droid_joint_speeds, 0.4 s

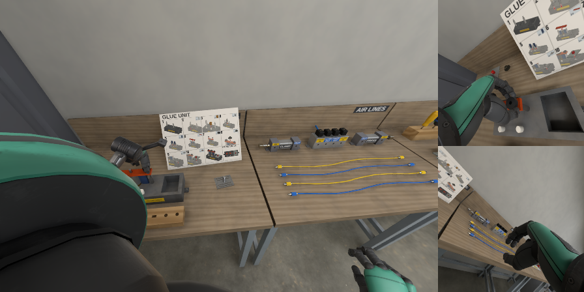R joints 20 74 -79 131 -66 -54 109, 366 -168 184, 70 11 -71, 65 31 69, 19, tips 15 30 124, 24 64 125, 6 64 125, -10 40 66, -22 39 59. L joints -30 28 39 119 15 -79 44, 279 560 164, -1 0 -100, -50 -87 0, 23, tips 16 -28 124, 23 -66 125, 6 -67 125, -10 -40 65, -22 -39 59. Torso joints 417. Base. Head 34 40. Camera 75 48 667, 63 44 -64, 56 -83 0

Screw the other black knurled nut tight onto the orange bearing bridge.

[0.01, 0.00, 0.00, -0.01, 0.01, 0.01, 0.00, 0.79, 0.000, 0.000, 0.000, 0.000, 0.000, 0.000, 0.000, 0.000, 0.000, 0.000, 0.000, 0.000, 0.000, 0.000, 0.000, -0.57, 0.44, 0.37, -0.45, 1.99, 0.81, -2.39, 0.94, 0.001, -0.022, -0.008, -0.001, 0.012, -0.004, 0.000, 0.011, -0.005, 0.000, 0.000, -0.007, 0.003, 0.000, -0.008, 0.000, 0.000, 0.000, 0.000, 0.00, 0.00]
